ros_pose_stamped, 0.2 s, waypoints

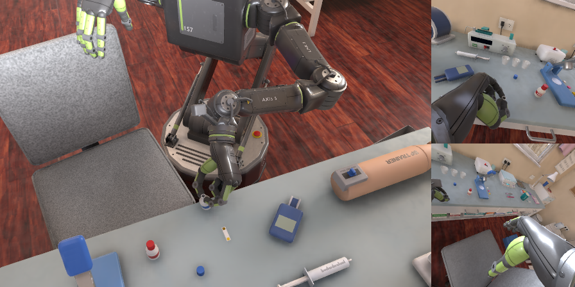R 492 -19 273, 0 0 -100, 100 0 0, 96, tips 15 -12 123, 21 106 124, 4 106 125, -13 107 122, -28 104 102. L 668 275 41, 68 -31 -66, -42 -91 0, 1, tips 17 -34 106, 19 -55 108, 6 -45 64, -10 -42 56, -22 -42 51. Camera 1031 474 720, -59 -27 -76, -41 91 -1
right_pose: {position: {x: 0.4923, y: -0.0187, z: 0.2728}, orientation: {x: -0.707, y: -0.707, z: 0.002, w: 0.000}}
right_gripper: {position: 0.0960}
right_thumb: {thumb_x: 0.0149, thumb_y: -0.0120, thumb_z: 0.1231}
right_index: {index_x: 0.0211, index_y: 0.1056, index_z: 0.1242}
right_middle: {middle_x: 0.0039, middle_y: 0.1063, middle_z: 0.1253}
right_ring: {ring_x: -0.0126, ring_y: 0.1067, ring_z: 0.1216}
right_little: {little_x: -0.0282, little_y: 0.1043, little_z: 0.1022}
left_pose: {position: {x: 0.6677, y: 0.2752, z: 0.0407}, orientation: {x: 0.891, y: -0.194, z: 0.400, w: 0.086}}
left_gripper: {position: 0.0008}
left_thumb: {thumb_x: 0.0175, thumb_y: -0.0342, thumb_z: 0.1064}
left_index: {index_x: 0.0187, index_y: -0.0551, index_z: 0.1076}
left_middle: {middle_x: 0.0065, middle_y: -0.0449, middle_z: 0.0636}
left_ring: {ring_x: -0.0100, ring_y: -0.0421, ring_z: 0.0564}
left_little: {little_x: -0.0219, little_y: -0.0416, little_z: 0.0513}

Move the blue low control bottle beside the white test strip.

right_pose: {position: {x: 0.4921, y: -0.0189, z: 0.2729}, orientation: {x: -0.707, y: -0.707, z: 0.001, w: 0.000}}
left_pose: {position: {x: 0.6679, y: 0.2752, z: 0.0410}, orientation: {x: 0.892, y: -0.194, z: 0.400, w: 0.087}}
left_gripper: {position: 0.0000}
left_thumb: {thumb_x: 0.0175, thumb_y: -0.0365, thumb_z: 0.1054}
left_index: {index_x: 0.0191, index_y: -0.0520, index_z: 0.1057}
left_middle: {middle_x: 0.0065, middle_y: -0.0439, middle_z: 0.0666}
left_ring: {ring_x: -0.0100, ring_y: -0.0417, ring_z: 0.0588}
left_little: {little_x: -0.0208, little_y: -0.0406, little_z: 0.0532}
